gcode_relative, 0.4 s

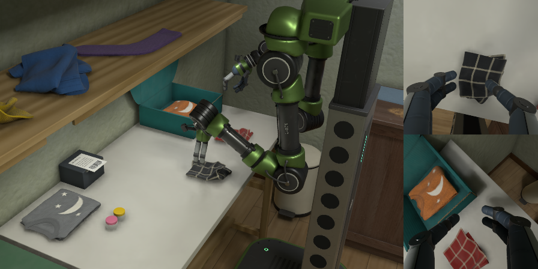R 451 -320 148, 43 -4 -90, -56 -80 -23, 40, tips 0 -29 145, 12 28 147, -12 28 147. L 350 172 90, 10 -3 -99, 25 -97 6, 51, tips 0 35 146, 12 -33 147, -12 -33 147. Base. Camera -304 1533 1040, 38 -78 -49, -89 -45 3

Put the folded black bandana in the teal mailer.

T1 G91 G1 X-20.0 Y-31.8 Z-10.4 A1.1 B0.7 C-4.8 S39.8
T2 G91 G1 X-4.1 Y5.0 Z-24.5 A0.9 B2.9 C-2.1 S43.2
T2 M100 (thumb) 0.0 -3.4 -1.0
T2 M100 (index) 0.0 3.6 -1.0
T2 M100 (middle) 0.0 3.6 -1.0
